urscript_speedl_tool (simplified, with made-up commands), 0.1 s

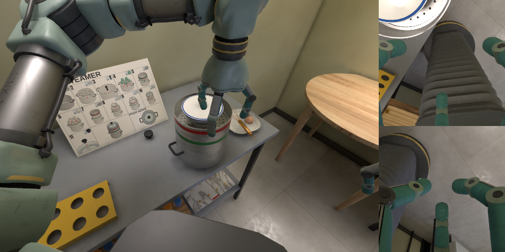R 411 352 149, 0 100 0, 82 0 -57, 30, tips 0 -23 146, 20 12 146, -20 12 146. L 72 268 309, 1 100 0, 99 -1 13, 99, tips 0 62 147, 48 -28 147, -48 -28 147. Base. Head 14 44. Camera 569, 0 70 72, 100 0 0

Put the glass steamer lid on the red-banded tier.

right: speedl(in_tool([0.001, 0.003, 0.001, 0.00, 0.00, 0.00]), a=5)
right: rq_move(200)
right: set_thumb([0.000, 0.000, 0.000])
right: set_index([0.000, 0.000, 0.000])
right: set_middle([0.000, 0.000, 0.000])
left: speedl(in_tool([0.052, -0.231, 0.033, -0.01, 0.00, -0.13]), a=5)
left: rq_move(110)
left: set_thumb([0.000, -0.024, 0.000])
left: set_index([-0.028, 0.016, -0.010])
left: set_middle([0.027, 0.016, -0.010])
set_base([0.000, 0.000, 0.00])
set_head([0.00, 0.00])
